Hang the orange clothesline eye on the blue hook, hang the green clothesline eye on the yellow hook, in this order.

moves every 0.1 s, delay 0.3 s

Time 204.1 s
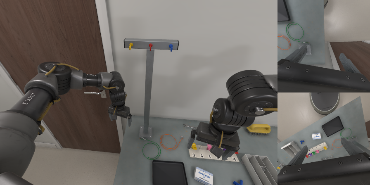C538 R564621307500600500406500535110e617533284 L473659371500600500406500535110e424564347 E521538

hold
B500500504
B500500514
B500500529
L498500500 B500500544
R497499501 L496500500 B500500556
B500500565
L498500500 B500500570
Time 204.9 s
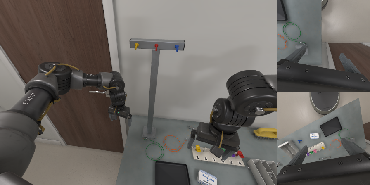C538 R564621307500600500406500535110e617533282 L473659371500600500406500535110e425564348 E521538

R499500500 B500500573
B500500575
R500500499 B500500573
B500500567
B500500558
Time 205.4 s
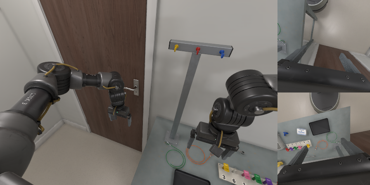C538 R564621308500600500406500535110e616533284 L473659371500600500406500535110e423564346 E521538

B500500548
R502500499 B500500534
L503499499 B500500520
R503500499
L503500500
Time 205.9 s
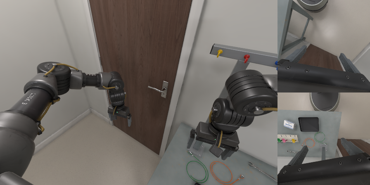C538 R564621308500600500406500535110e617533284 L473659371500600500406500535110e424564346 E521538

R502500499
hold
hold
hold
E495500
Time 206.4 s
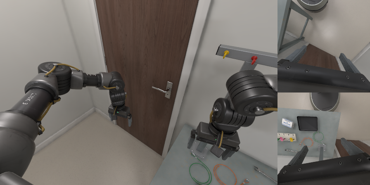C538 R564621307500600500406500535110e616533284 L473659371500600500406500535110e424565347 E521538

E474500
E442500
E409499
E386499
E381499
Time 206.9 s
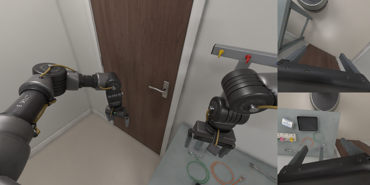C538 R557621313500600500404500526110e611533294 L461659368500600500403500526110e414565339 E515538

E395500
E426500
hold
hold
hold
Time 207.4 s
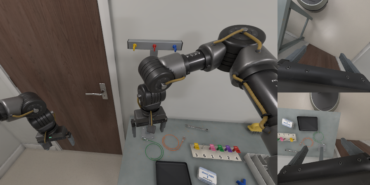C538 R506621329500600500403500474110e563533340 L395659329500600500403500474110e369565280 E485538

hold
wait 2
R501500500500501500460
R503504503500505500460e501497499
R507508506500511500460e503494498
R511513509500519500500e506493498
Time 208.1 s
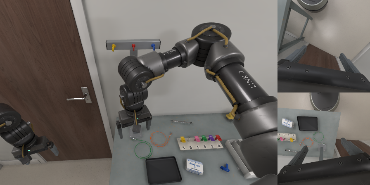C538 R497621329500600500406500465110e552533345 L386659318500600500406500465110e364565267 E480538

R515517512500525500460e511500501
R518521515500530500460e516510504
R520524517500533500460e520518506
R521526518500534500469e521522506
R520525517500534500500e521521505
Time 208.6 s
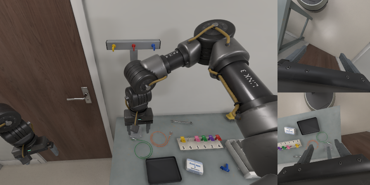C538 R502627333501600500400501494066e555532345 L386659318500600500406500465110e365565268 E480538

R520525517501534500500
R520525517501534500500
R521524517501534500500
R521525517500535500500
R521525517500534500500
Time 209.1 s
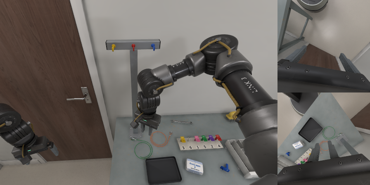C538 R513641343500600500418500557028e566544347 L386659318500600500406500465110e364565267 E480538

R521526517500534500500
R520525517501534500500
R520525517501534500500
R521524517501534500500
R521525517501534500500
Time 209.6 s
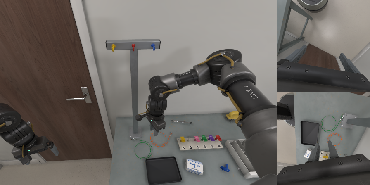C538 R522653351501600499460501592028e574553348 L386659318500600500406500465110e364565267 E480538

R520525517500534501500
R520525517500534501500
R521524517501534500500
R520524517501534500500
R519524517500534500500
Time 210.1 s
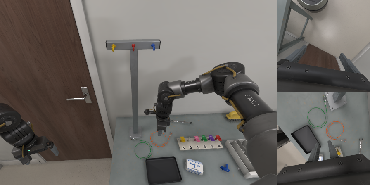C538 R534667361500600499526501597028e583566346 L386659318500600500406500465110e364565267 E480538

R519524516500534500500
R520524516501534500500
R519523516501534500500
R520523516500534500500
R518523516500534500500
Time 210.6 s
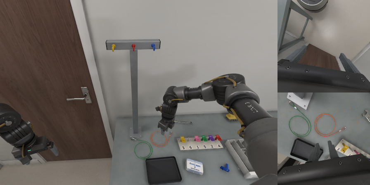C538 R544680369500600500576500565028e587576343 L386659318500600500406500465110e364565267 E480538

R518523515501534500500
R517523515501534500500
R517523514500534500500
R516523514500533500500
R514522512501531500500e488516499
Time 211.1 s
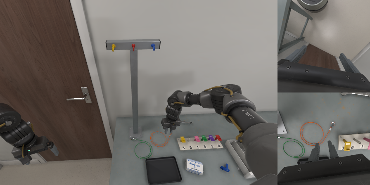C538 R553692377500600500600500509028e587586341 L386659318500600500406500465110e364565267 E480538

R512519510501527499500
R508514507500521499500
R505510504500514500500
R503505502501507500500
hold
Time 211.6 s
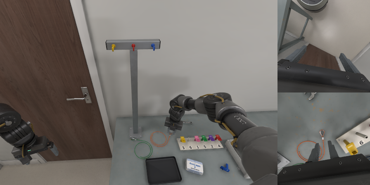C538 R560702383500600500591500459028e580595339 L386659318500600500406500465110e364565267 E480538

hold
hold
hold
hold
R500500500
R499502500
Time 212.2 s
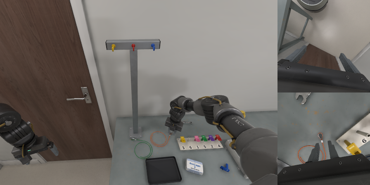C538 R561703384500600500588500453028e580596339 L386659318500600500406500465110e364565267 E480538

R498504500
R498506500
R498506500 L500500500
R498506500
R498506500
R499506500
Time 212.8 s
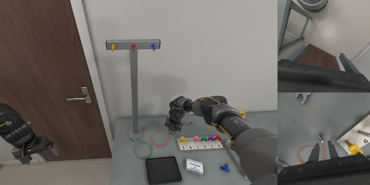C538 R560705384500600500588500453028e578598339 L386659318500600500406500465110e364565267 E480538

R498506499499499500500
R498505500
R498505500
R499505500
R499506500
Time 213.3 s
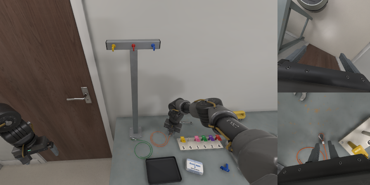C538 R559708384500600499589500454028e574600338 L386659318500600500406500465110e364565267 E480538

R500506500
R500506500
R500506500
R500500500
hold
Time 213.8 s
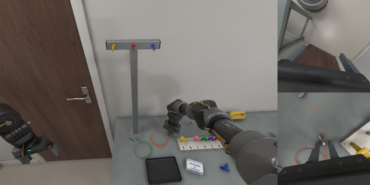C538 R558711384500600499589500454028e571602338 L386659318500600500406500465110e364565267 E480538

hold
hold
hold
hold
R500500500500500500472
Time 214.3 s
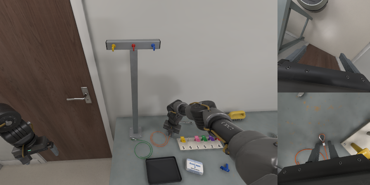C538 R558711384500600499589500454028e570603337 L386659318500600500406500465110e364565267 E480538

R500500500
hold
R500501500
hold
hold
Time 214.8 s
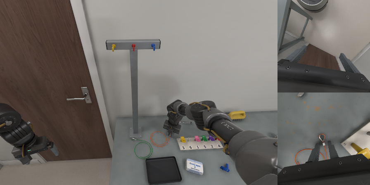C538 R559711384500600500589500454021e570603337 L386659318500600500406500465110e364565267 E480538

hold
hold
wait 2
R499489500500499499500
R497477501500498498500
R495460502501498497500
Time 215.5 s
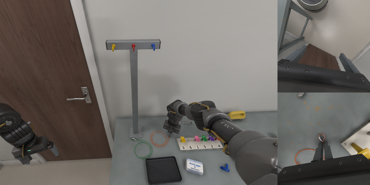C538 R558711384500600500589500454007e570603338 L386659318500600500406500465110e365565268 E480538

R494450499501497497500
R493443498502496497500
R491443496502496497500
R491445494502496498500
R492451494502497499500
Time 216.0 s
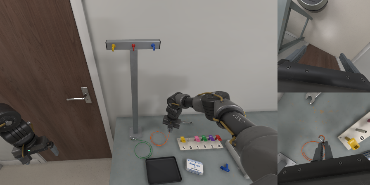C538 R556691384505600502591497458004e583588341 L386659318500600500406500465110e364565267 E480538

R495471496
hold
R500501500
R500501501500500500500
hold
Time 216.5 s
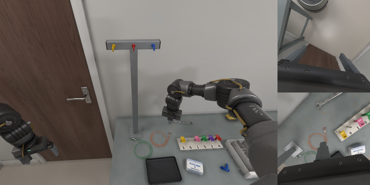C538 R553673382506600506592496462000e589578342 L386659318500600500406500465110e364565268 E480538

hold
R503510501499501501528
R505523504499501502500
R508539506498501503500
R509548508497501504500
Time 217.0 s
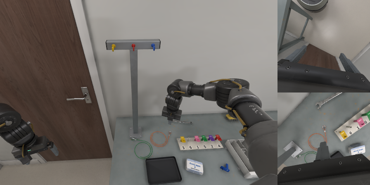C538 R553673382506600506592496462000e589578342 L386659318500600500406500465110e364565267 E480538

R510554506497501504500
R508554504498501503500
R504544501
R501532498
R500517499
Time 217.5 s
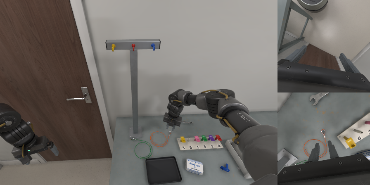C538 R557698385500600500592500460028e580593340 L386659318500600500406500465110e364565267 E480538

hold
R501501500500500500500
hold
hold
R500501500
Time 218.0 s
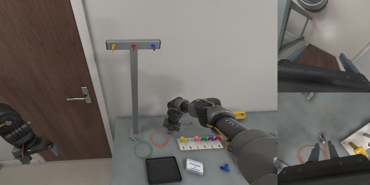C538 R558707385500600500592500460028e574599339 L386659318500600500406500465110e364565267 E480538

R500503499
R500505499
R500506499
R500506499
R500506499
R500505500
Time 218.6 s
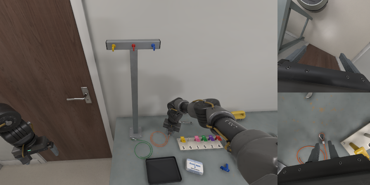C538 R558708385500600500592500460028e572601338 L386659318500600500406500465110e364565267 E480538

R500506500
R500506500
R500506499
R500500500
hold
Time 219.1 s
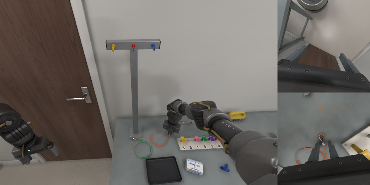C538 R558711384500600500592500460028e570603337 L386659318500600500406500465110e364565267 E480538

hold
hold
hold
hold
R500500500500500500472
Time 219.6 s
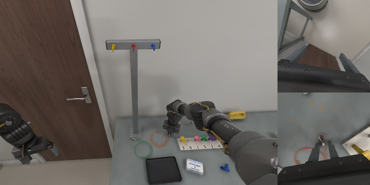C538 R558711384500600500592500460028e569603337 L386659318500600500406500465110e364565267 E480538

hold
R500501500
hold
hold
hold
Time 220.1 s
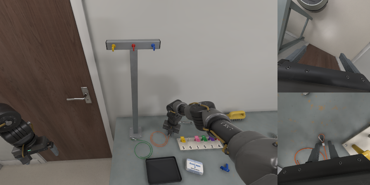C538 R558711384500600500592500460021e569603337 L386659318500600500406500465110e364565267 E480538

hold
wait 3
R499490501500500499500
R497477501500499498500
R496460502500498497500
R494449500500497496500
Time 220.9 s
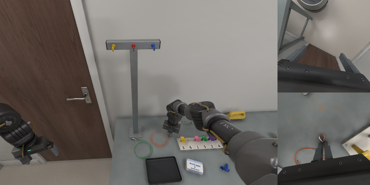C538 R558711384500600500592500460007e570602338 L386659318500600500406500465110e364565268 E480538

R493443498501496497500
R492443496502496497500
R492444494503497498500
R491444494503497499500
R491445492504497500500e518467502
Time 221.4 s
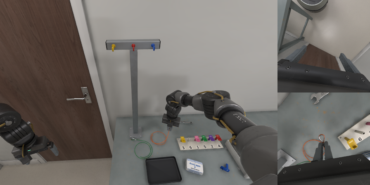C538 R555689384505600502593496464007e584586342 L386659318500600500406500465110e365565267 E480538

R490445491505497500500e515461502
R489445490505496500500e511453502
R489445489505496500500e507448502
R489445488505496501500e504445499
R489445488506496501500e504447496
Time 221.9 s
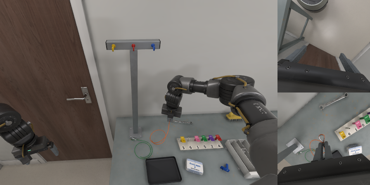C538 R551663381506599510595497468007e592572342 L386659318500600500406500465110e364565267 E480538

R489445488506496501500e504453494
R489445489506496501500e502453492
R488445489507496501500e499451490
R488445490507496501500e497453488
R487445490507496500500e497457487
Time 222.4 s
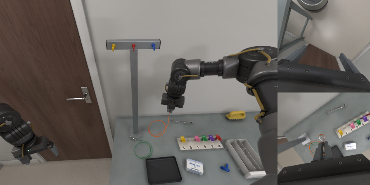C538 R544633375503597523597502476007e595542340 L386659318500600500406500465110e365565267 E480538

R487444491507495500500e495455484
R487445491508495500500e494457483
R486445491508495500500e493455480
R485446492508495500500e490456478
R484445493508495499500e490460477
